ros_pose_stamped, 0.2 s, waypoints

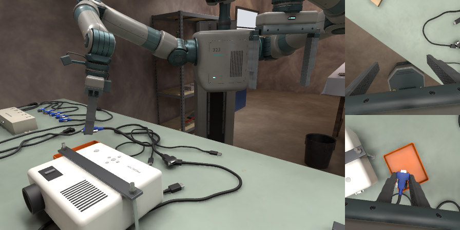R 543 -569 903, 6 -25 -97, -98 -22 -1, 33. L 653 -34 1037, 0 0 -100, 0 -100 0, 128. Camera 1194 -345 1137, -95 6 -30, 7 100 -4
right_pose: {position: {x: 0.5425, y: -0.5688, z: 0.9029}, orientation: {x: 0.774, y: -0.620, z: 0.103, w: 0.078}}
right_gripper: {position: 0.0329}
left_pose: {position: {x: 0.6534, y: -0.0341, z: 1.0366}, orientation: {x: -1.000, y: 0.000, z: 0.001, w: 0.001}}
left_gripper: {position: 0.1280}

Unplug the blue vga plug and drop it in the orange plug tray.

right_pose: {position: {x: 0.5379, y: -0.6107, z: 0.8642}, orientation: {x: 0.744, y: -0.655, z: 0.098, w: 0.087}}
right_gripper: {position: 0.0000}
left_pose: {position: {x: 0.6537, y: -0.0341, z: 1.0364}, orientation: {x: -1.000, y: 0.000, z: 0.001, w: 0.001}}
